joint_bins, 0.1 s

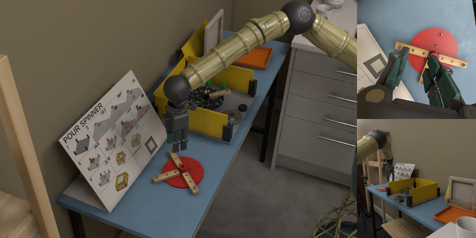R joints 125 -9 52 67 -39 -71 9, 786 260 94, 1 1 -100, -72 70 0, 38. Torso joints 460. Base. Camera 331 1327 1173, 30 -71 -64, -92 -38 -1

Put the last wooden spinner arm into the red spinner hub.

134 137 127 137 128 128 127 87 128 128 128 128
